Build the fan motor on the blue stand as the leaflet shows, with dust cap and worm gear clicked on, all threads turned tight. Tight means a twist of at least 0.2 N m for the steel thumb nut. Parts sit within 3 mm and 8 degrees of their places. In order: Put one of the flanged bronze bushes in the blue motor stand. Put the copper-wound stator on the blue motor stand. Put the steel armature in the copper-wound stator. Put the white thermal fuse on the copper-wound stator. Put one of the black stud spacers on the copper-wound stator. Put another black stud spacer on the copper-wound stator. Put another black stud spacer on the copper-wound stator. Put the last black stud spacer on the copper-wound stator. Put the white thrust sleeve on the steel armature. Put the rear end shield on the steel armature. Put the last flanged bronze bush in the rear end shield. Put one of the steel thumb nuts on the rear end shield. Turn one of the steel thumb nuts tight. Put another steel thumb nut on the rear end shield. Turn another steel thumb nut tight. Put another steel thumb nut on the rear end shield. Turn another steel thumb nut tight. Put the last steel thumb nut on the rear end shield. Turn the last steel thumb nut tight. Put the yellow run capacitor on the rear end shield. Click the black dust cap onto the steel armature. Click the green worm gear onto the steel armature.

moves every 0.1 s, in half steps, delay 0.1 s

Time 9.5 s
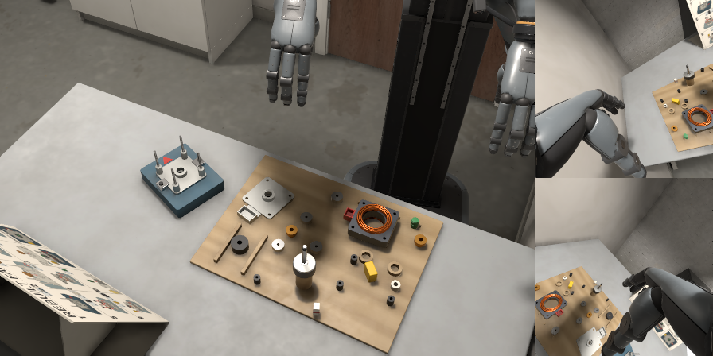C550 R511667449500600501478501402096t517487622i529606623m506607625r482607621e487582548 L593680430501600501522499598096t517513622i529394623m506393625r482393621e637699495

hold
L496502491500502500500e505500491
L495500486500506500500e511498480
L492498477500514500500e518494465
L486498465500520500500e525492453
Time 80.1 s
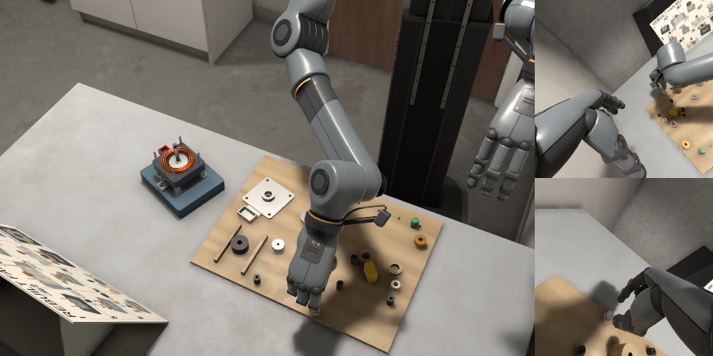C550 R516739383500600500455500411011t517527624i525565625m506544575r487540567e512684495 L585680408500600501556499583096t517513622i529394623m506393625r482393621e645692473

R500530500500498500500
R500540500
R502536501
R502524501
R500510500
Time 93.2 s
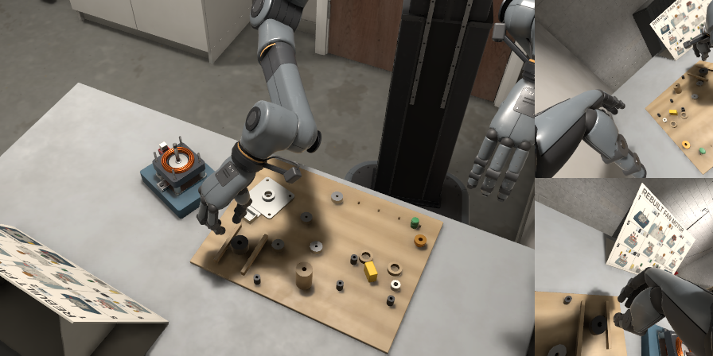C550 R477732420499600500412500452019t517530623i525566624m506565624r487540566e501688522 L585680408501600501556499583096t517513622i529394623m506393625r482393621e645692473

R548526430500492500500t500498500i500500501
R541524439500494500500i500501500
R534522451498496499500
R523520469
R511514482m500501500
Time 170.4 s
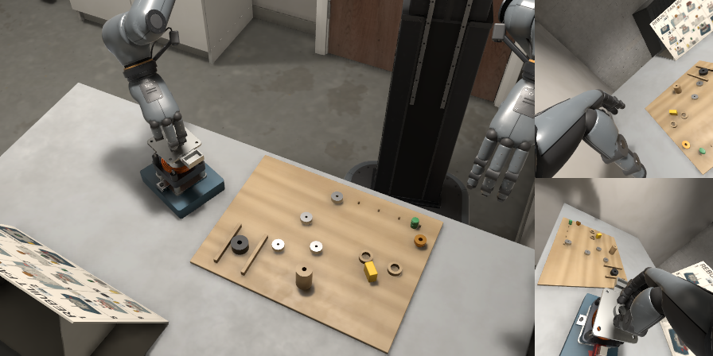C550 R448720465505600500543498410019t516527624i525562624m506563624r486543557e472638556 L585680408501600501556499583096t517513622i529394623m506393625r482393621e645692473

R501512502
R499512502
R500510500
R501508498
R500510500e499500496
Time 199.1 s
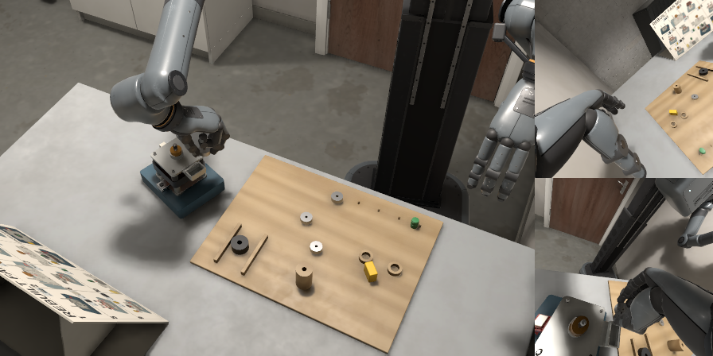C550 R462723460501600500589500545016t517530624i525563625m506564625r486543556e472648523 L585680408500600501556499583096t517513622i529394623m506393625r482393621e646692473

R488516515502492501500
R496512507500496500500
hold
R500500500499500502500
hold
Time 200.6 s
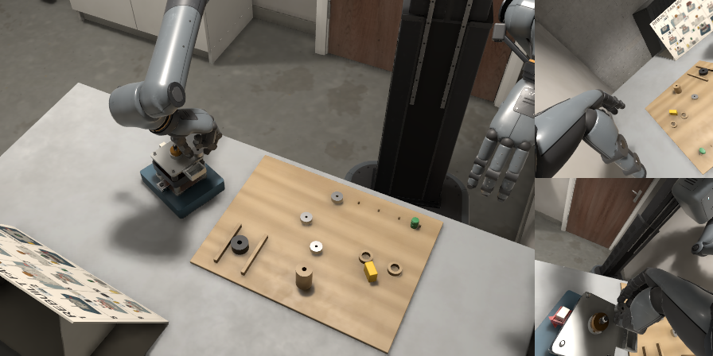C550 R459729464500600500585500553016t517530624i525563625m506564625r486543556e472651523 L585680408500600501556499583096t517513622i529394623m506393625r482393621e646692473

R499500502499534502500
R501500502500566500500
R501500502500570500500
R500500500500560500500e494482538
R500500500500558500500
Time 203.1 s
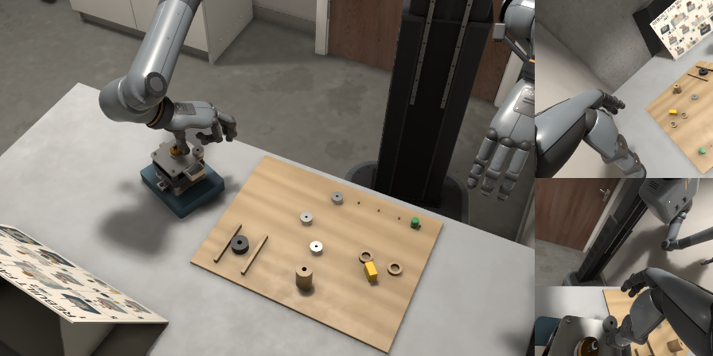C550 R464724465515599506592484535075t516501624i528592625m506593624r487540566e472651524 L585680408501600501556499583096t517513622i529394623m506393625r482393621e646692473

R502514501
R500512500
hold
hold
hold
R506500516
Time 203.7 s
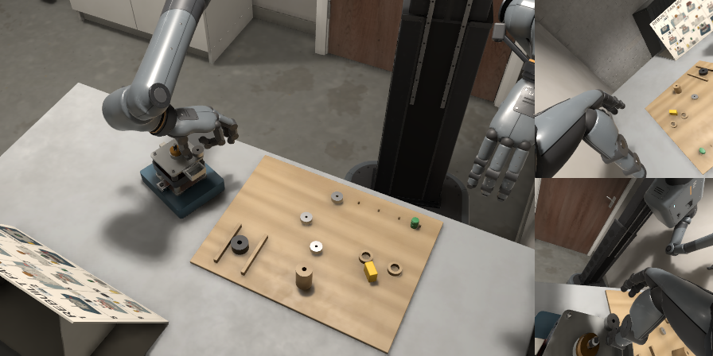C550 R465726465516598507591482539075t516501624i528592625m506593624r487540566e473653521 L585680408501600501556499583096t517513622i529394623m506393625r482393621e646692473

R511502530
R512502532
R514500526t502504501
R522500518t503507501
R528500510t501509501
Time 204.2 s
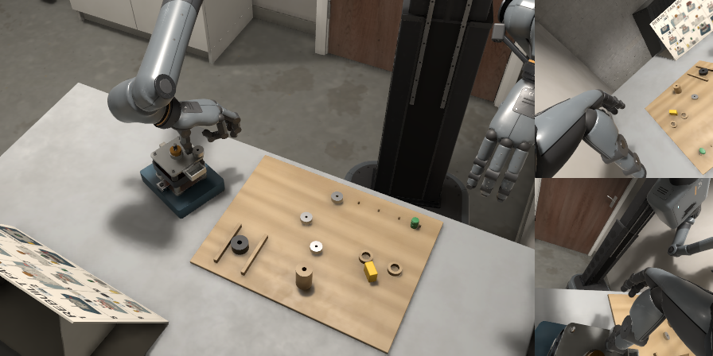C550 R466727471516599506591483539081t516495623i528592625m506593624r487540566e472651528 L585680408501600501556499583096t517513622i529394623m506393625r482393621e646692473

R530500498t500511501
R526498488t497510501
R518498478t495508501
R515498469t493506500
R505498466t491500500 L503502497
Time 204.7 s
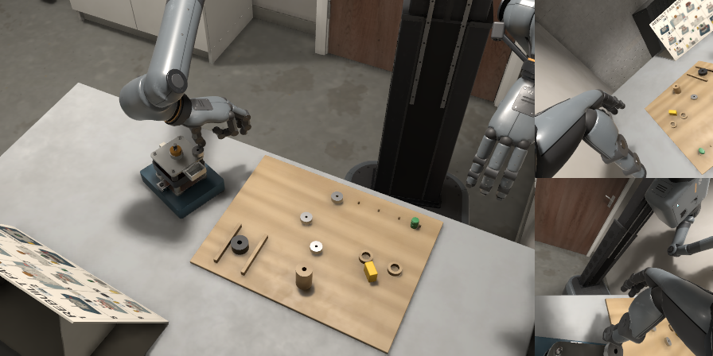C550 R471727472516598507591483537072t523504624i528592625m506593624r487540566e472651530 L585680409501600501556499583096t517513622i529394623m506393625r482393621e645692473

R491498473t493496499
R482498483t495493499
R477498494t498493499 L496498501
R474500505t500492499
R478504513t502493500
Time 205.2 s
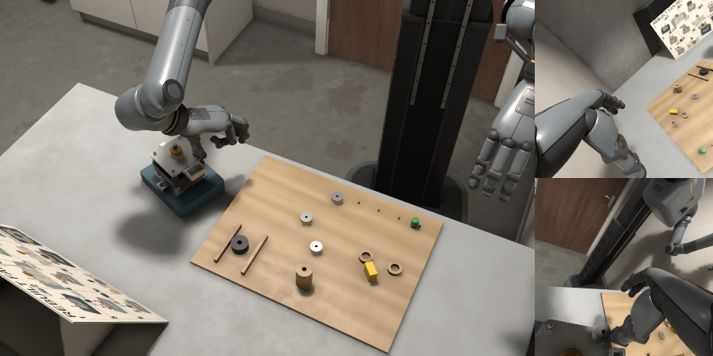C550 R471726465516598507591482538069t513507624i528592625m506593624r487540566e473653524 L586681408500600501556499583096t517513622i529394623m506393625r482393621e646692473

R482504520t505493500e496490507 L499500502
R489504526t507496500
R499502529t508500501
R510502525t507503501
R522500518t505505501
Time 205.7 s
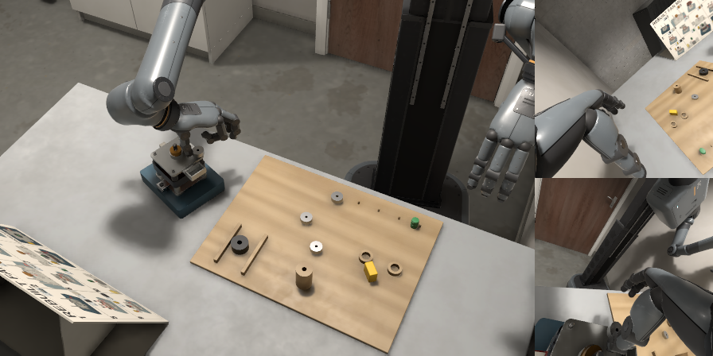C550 R466727469516599506591483539081t515495623i528592625m506593624r487540566e472651526 L585681408501600501556499583096t517513622i529394623m506393625r482393621e646692473

R529498508t503507501 L504500499
R528498497t500507501
R524500488t498507501
R518500478t495507501 L502500499
R514500471t494506501
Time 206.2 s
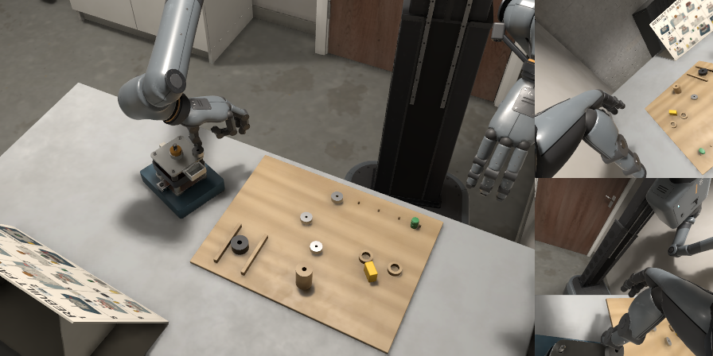C550 R471727472516599507591483538077t525498623i528592625m506593624r487540566e471650530 L585680409501600501556499583096t517513622i529394623m506393625r482393621e645692473

R505500466t492503500
R494498467t490497499
R481498476t489493499
R473500491t491489499
R472500505t494488498
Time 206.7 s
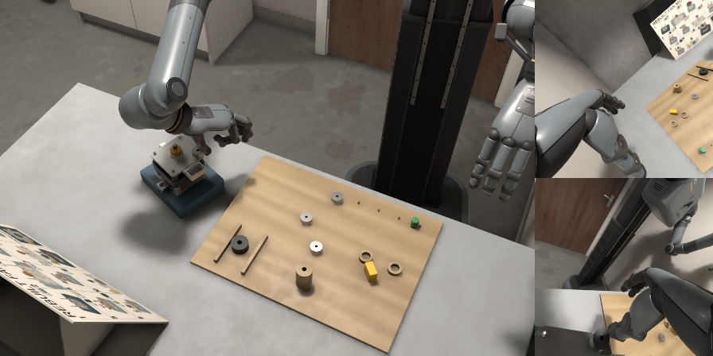C550 R472726465516598507591482538065t516511624i528592625m506593624r487540566e473652524 L586680408500600501556499583096t517513622i529394623m506393625r482393621e646692473

R474502512t499491498 L497498503
R478500506t502492499 L497498503
R482498497t505494500
R489496493t505500501
Rt504503501
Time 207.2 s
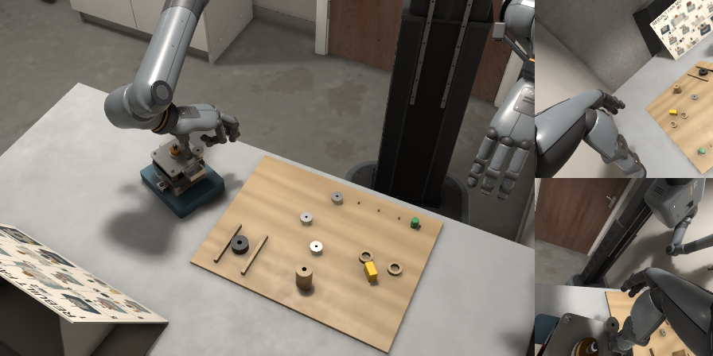C550 R465726466516598507591482539079t512497622i528592625m506593624r487540566e473653522 L585680409500600501556499583096t517513622i529394623m506393625r482393621e646692473

R501500498t503504501 L502500499
R502500499 L504500501
R504500501
R507504514t500501500
R510506525
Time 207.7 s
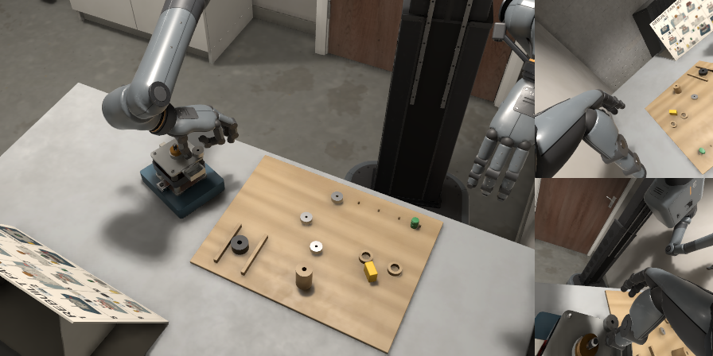C550 R465726465516598507591483538076t517500624i528592625m506593624r487540566e473653522 L585680408500600501556499583096t517513622i529394623m506393625r482393621e646692473

R513504528 L500500500
R516502527t502504501
R522502518t502507501
R528502510t501509501
R532500498t500511501
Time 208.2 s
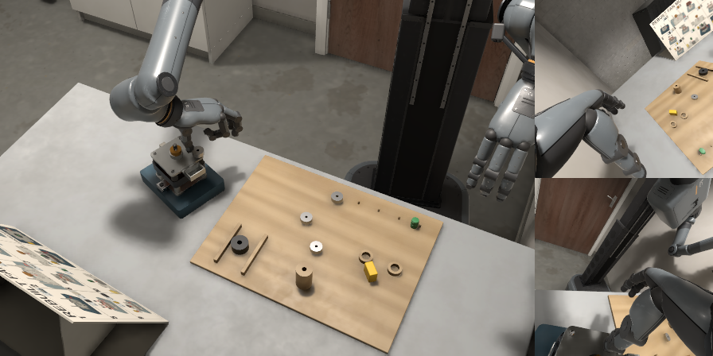C550 R467727471515599506591483538082t518494623i528592625m506593624r487540566e472651529 L585680408501600501556499583096t517513622i529394623m506393625r482393621e646692473

R528500487t497512501e499498496
R521500477t494509501
R515498469t492506500 L503500497
R502496469t492500500
R490498475t494496499
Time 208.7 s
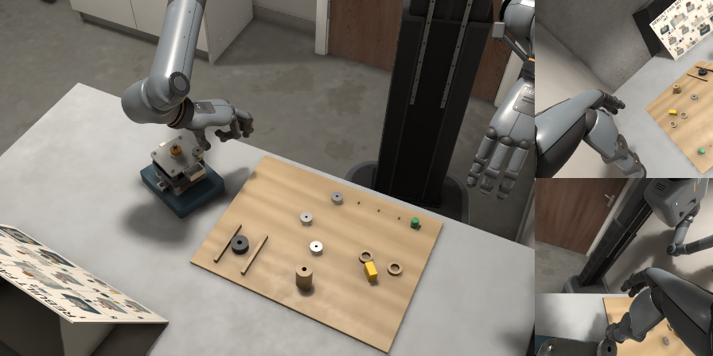C550 R473727469516598507591483538066t519510624i528592625m506593624r487540566e472651528 L585680409500600501556499583096t517513622i529394623m506393625r482393621e646692473

R481498487t499494500 L498500501
R478498496t502493500
R478500504 L499500502
R478502513t504494500
R480504522t505495499 L498500501
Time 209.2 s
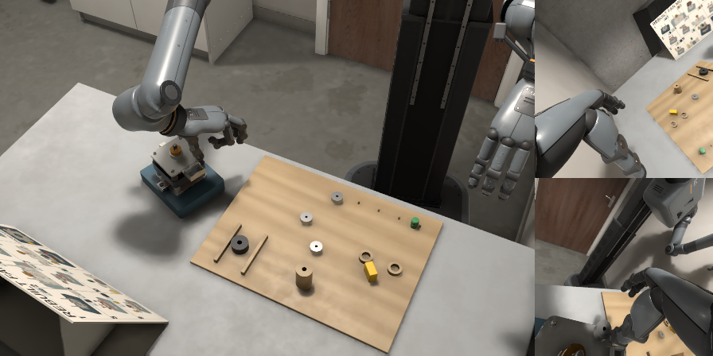C550 R470726465516598506590482539071t514505624i528592625m506593624r487540566e473652523 L586680408500600501556499583096t517513622i529394623m506393625r482393621e646692473

R486504527t507497500
R498504531t508500500 L497498503
R509502527t507503501
R522500518t504506501
R527498507t501506501 L506500500
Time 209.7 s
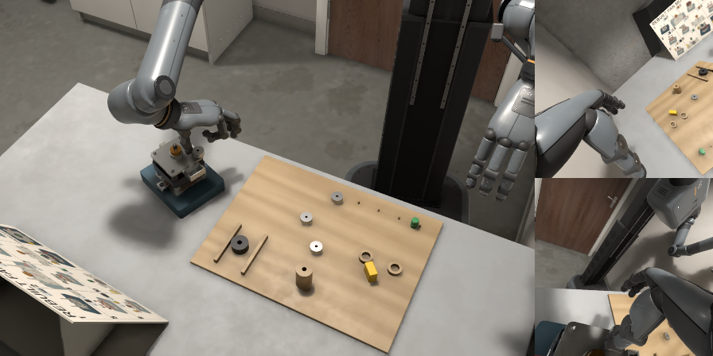C550 R466727471516599507591483539080t519495623i528592625m506593624r487540566e472651528 L585680408501600501556499583096t517513622i529394623m506393625r482393621e645692473

R526498497t499507501
R524498486t497506500
R518500478t495506500
R514500471t494505500
R507498467t492501500
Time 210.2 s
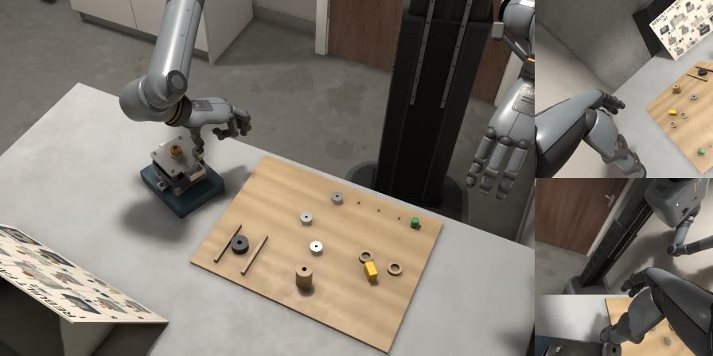C550 R472727471516598507591483537072t527504624i528592625m506593624r487540566e472651530 L585680409501600501556499583096t517513622i529394623m506393625r482393621e645692473

R494496469t490496500 L503502495
R480498480t489493499
R473498493t491490499 L496500499
R472500505t497492499
R477504515t502495500 L497498503
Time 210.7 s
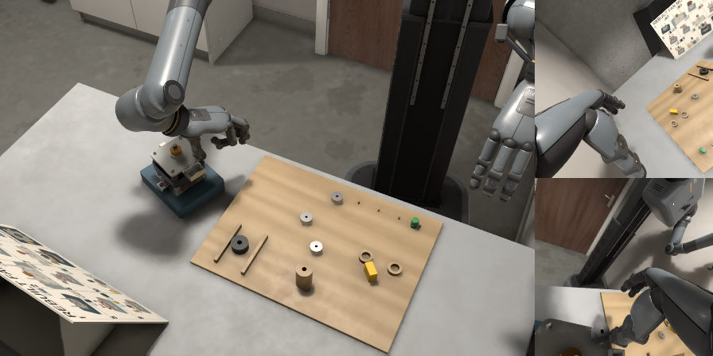C550 R470726464516598507591482538072t513504623i528592625m506593624r487540566e473653524 L586681408500600501556499583096t517513622i529394623m506393625r482393621e646692473

R484504521t505495500
R489502524t506498501 L498500501
R499502527t508500501 L498500501
R510504525t508504501
R520502520t507507502
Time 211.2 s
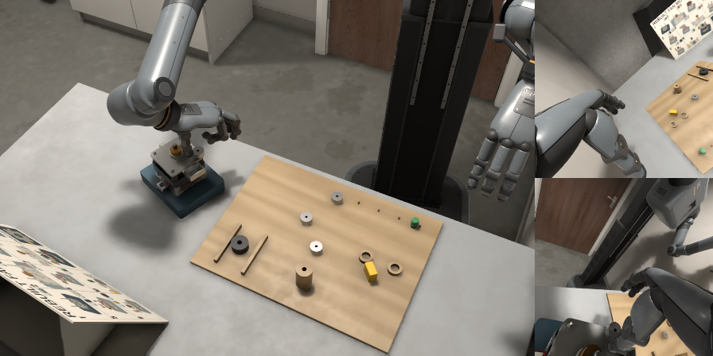C550 R466727469516599506591483539082t513494622i528592625m506593624r487540566e472652526 L585681408501600501556499583096t517513622i529394623m506393625r482393621e646692473

R528500512t504509501e496488515
R530498498t501509501 L504500499
R526500486t498509501
R521500477t496507501 L505500497
R514498471
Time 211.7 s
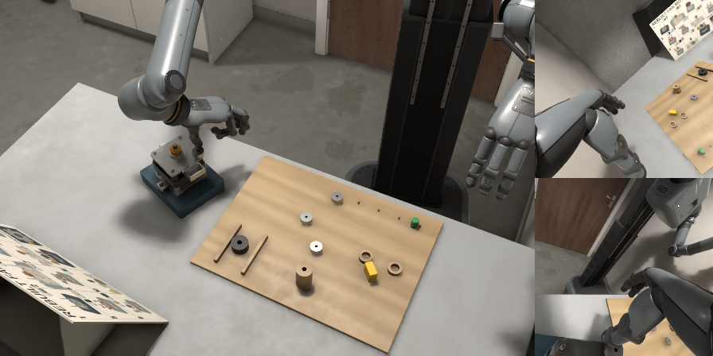C550 R471727472516599507591483538075t525501624i528592625m506593624r487540566e472650530 L585680409501600501556499583096t517513622i529394623m506393625r482393621e645692473

R502498468t492500500
R493498473t492496499
R482498481t493492499
R475498493t495489499 L496500501
R474500503t498491499
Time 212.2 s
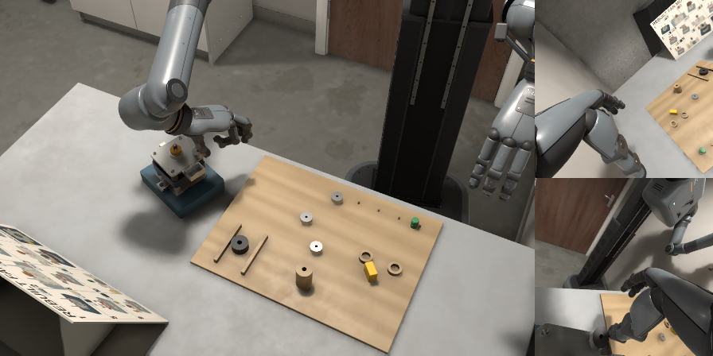C550 R472726465516598507591482538066t517510624i528592625m506593624r487540567e473652524 L586680408500600501556499583096t517513622i529394623m506393625r482393621e646692473

R477502510t500493499
R478500504t503493499 L499500502
R482498497t505495499
R491498495t504499500 L498500499
Rt502502501
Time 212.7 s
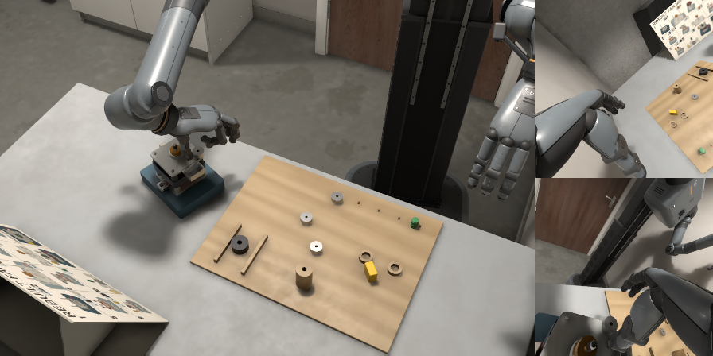C550 R465726465516598507591483539078t515498623i528592625m506593624r487540566e473653522 L585680408500600501556499583096t517513622i529394623m506393625r482393621e646692473

R501498498t501503501 L502500501
hold
Rt500504500i500498500m500497500 L502500501
R499496498499500504500t500508500i499493500m500492500
R497490497498500508500t500512500i499489500m500488500
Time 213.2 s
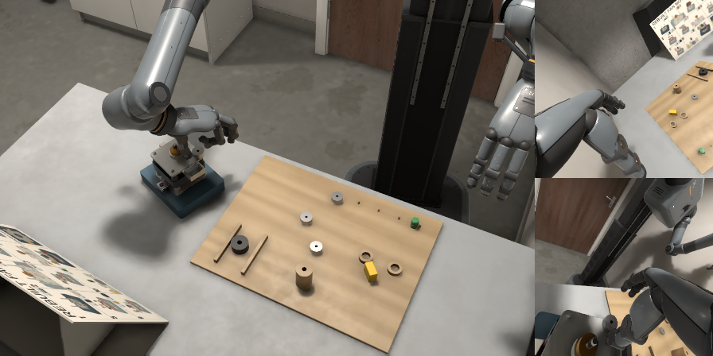C550 R465726465516598507591483538074t517501624i528592625m506592624r487540567e473653521 L585680408500600501556499583096t517513622i529394623m506393625r482393621e646692473

R494488498495500509500t500512500i499489500m500488500
R492488500496500507500t500511500i499489500m500488500
R489490501496500507500t500510500i499488500m500488500
R490492499497500510500t500509500i499495500m500495500
R490496499497500510500t500503500i499495500m500496500
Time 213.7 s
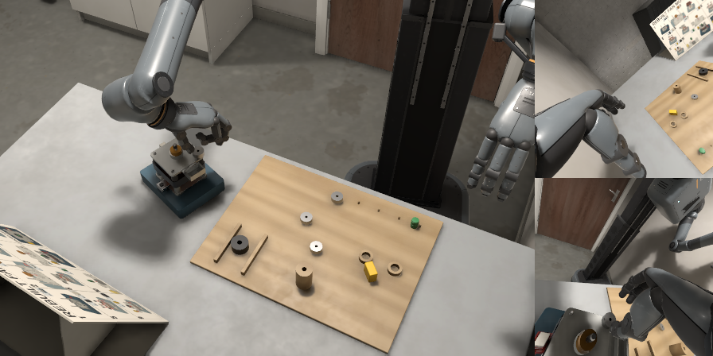C550 R463723464509600503592490539040t517518624i526574625m506573625r487540567e472650524 L585680408500600501556499583096t517513622i529394623m506393625r482393621e646692473

R488498499495500509500t500502499i500496499m500497499
R490504499496500507500t500501500i500497500m500498500
R490510499496500507500t500501500
R494512500t501507499i500496499m500497499r500500499
R498508499499500502500t500500501i500500499m500499500r500499500
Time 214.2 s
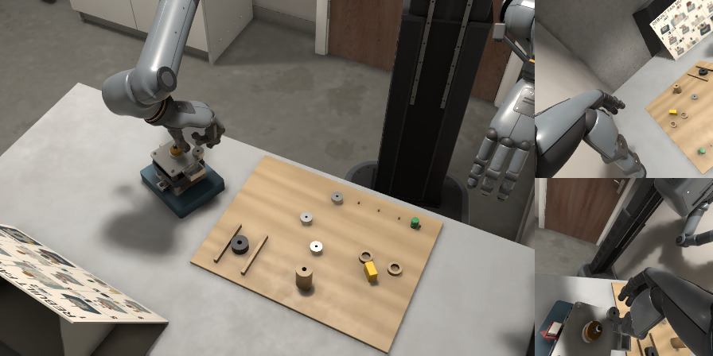C550 R460724464501600500592499539030t517522623i526569625m506569624r487540567e471649526 L585680408500600501556499583096t517513622i529394623m506393625r482393621e646692473

Rt500501500i500501500m500501500
R502502501r500500501
hold
R500500500
R500500500
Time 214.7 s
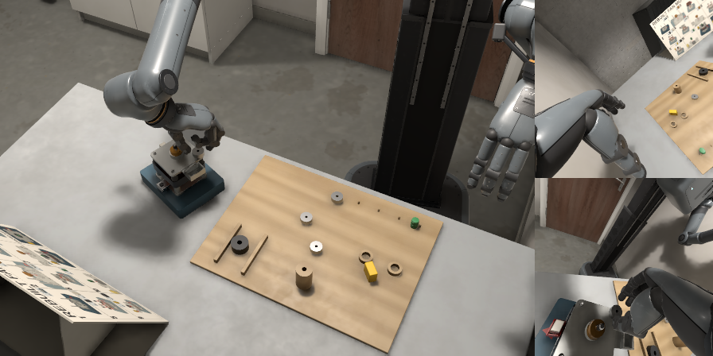C550 R459725464500600500592500539028t517525623i526569625m506569624r487540567e471649526 L585680408500600501556499583096t517513622i529394623m506393625r482393621e646692473

R500506500
R501512502
R501518502
R499520502
R500512500
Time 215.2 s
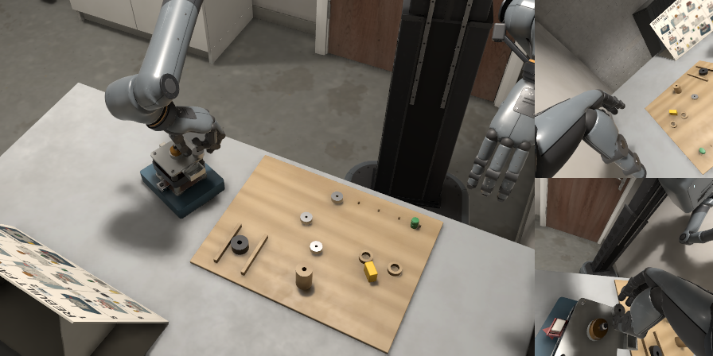C550 R459728464500600500592500539028t517525623i526569625m506569624r487540567e472650526 L585680408500600501556499583096t517513622i529394623m506393625r482393621e646692473

hold
hold
Rt500504500i500495500m500496500
hold
Rt500504500i500495500m500496500
Rt500499500i500495500m500496500
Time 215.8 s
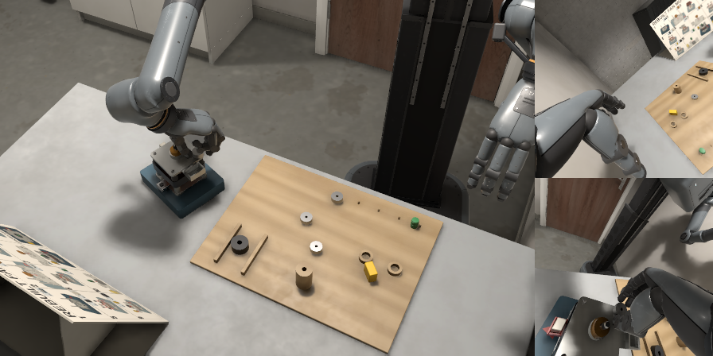C550 R459729464500600500592500539023t517526623i525565625m506566624r487540567e472651525 L585680408500600501556499583096t517513622i529394623m506393625r482393621e646692473

Rt500498500m500496500
Rt500501500i500499500m500501500
Rt500509498i500497499m500499499r500500499
Rt501515497i500494498m500496498r500500497
Rt502517495i499491497m500493497
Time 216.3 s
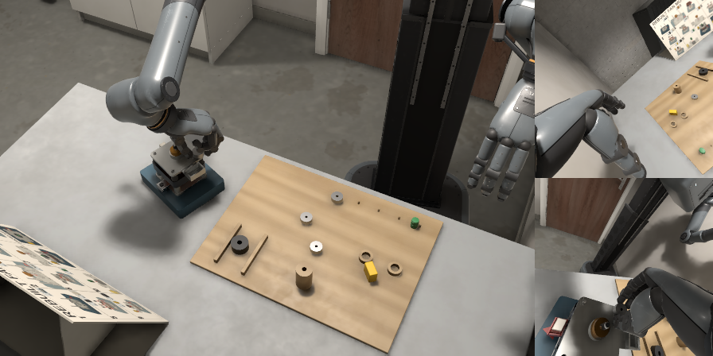C550 R459729464500600500592500539019t517527623i525563625m506563624r487540566e472651525 L585680408500600501556499583096t517513622i529394623m506393625r482393621e646692473

Rt502510498i499493498m500497499r500500497
Rr500500497
Rr500500497
R502500501500518500500r500500497
R500500500500550500500
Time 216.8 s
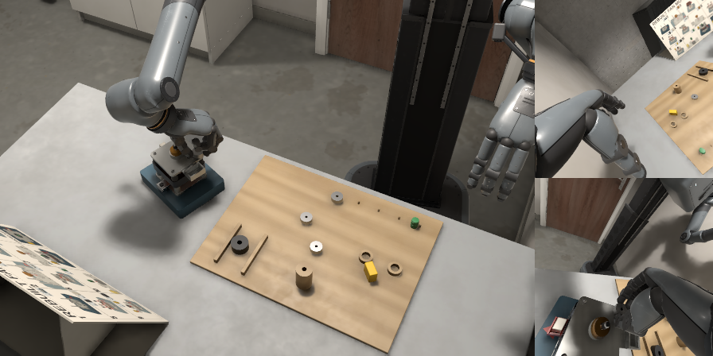C550 R459729464500600500593500538017t517528623i525563625m506561623r487540561e472651525 L585680408500600501556499583096t517513622i529394623m506393625r482393621e646692473

R500500500500574500500t502511497r500500497e491478547
R500500500500586500500
R500500500500588500500t502512497r500501498
R500500500500588500500t502514496i499492497m500496499
R500500500498578499500t501507498i500496498m500498499
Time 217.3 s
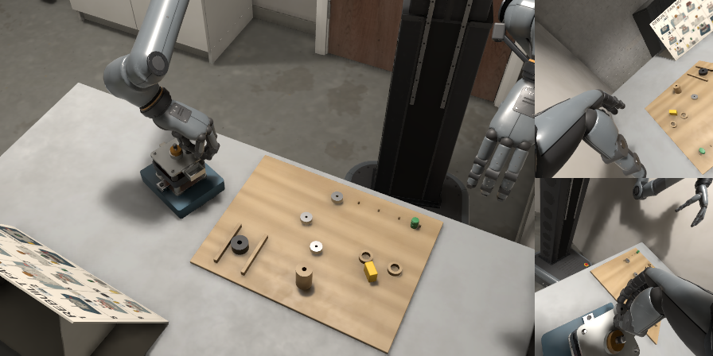C550 R459729464500600501595500468017t516528623i525563625m506562623r487541558e470645538 L585680408500600501556499583096t517513622i529394623m506393625r482393621e646692473

R500500500498560499500t501500500i500500501m500499500r500499501
R500498500498518499500t501499500i500501500m500501500
R500498500500466500500t501498500i500502500m500502500e498516475
R501498498500430500500t500498500i500502500m500502500
R501498498500414500500i500502500m500502500
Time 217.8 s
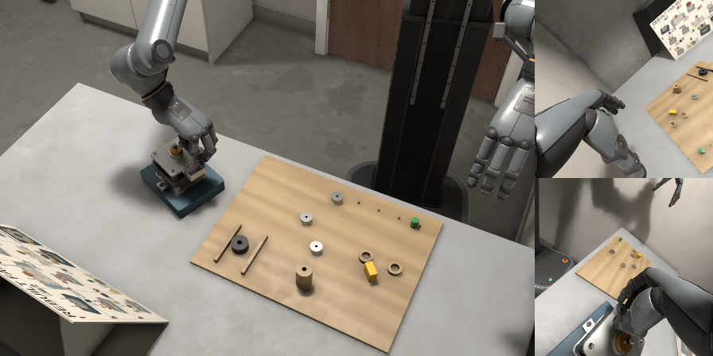C550 R459729464500600500585500448021t516526623i525564625m506563624r487540559e470641544 L585680409500600501556499583096t517513622i529394623m506393625r482393621e646692473

R502500501500410500500i500502500
R501500502500410500500t500501500i500502500m500502500r500500502
R499500502502420501500t501506500i499494500m500497501r500500508
R500502500501440502500i499494500
R502502501502482501500t501500500m500496500
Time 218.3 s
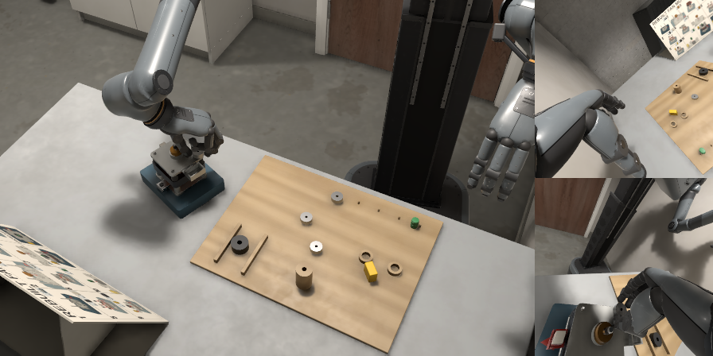C550 R459729464501600500597499523023t516526623i525566625m506565624r487540562e472650528 L585680408501600501556499583096t517513622i529394623m506393625r482393621e646692473

R502502501500534500500t500503499i500497499m500500499e495488519
R499502502500570500500t500511497i500494498m500498498r500500498
R498500501500584500500t501518495i499492497m500495498r500500497
R499500502500590500500t503518495m500495498r500500497
R500498500500592500500i499491497m500494498r500500497
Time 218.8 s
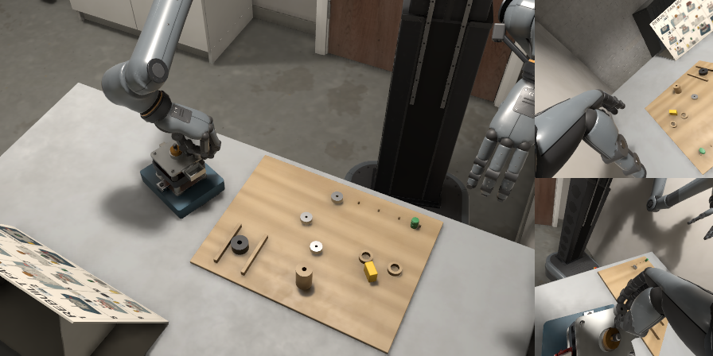C550 R459729464500600500599500484016t514529623i525563625m506562623r487540564e471648534 L585680408501600501556499583096t517513622i529394623m506393625r482393621e646692473

R500498500500580500500t503508498i500495499m500497499r500500499e496452553
R502500501498558499500t500499500i500499500m500500499r500500502
R502498501498518499500t500499500i500501500m500501500r500500502
R500496500500466500500t501499500i500502500m500502500
R500498500500430500500t501498500i500502500m500502500
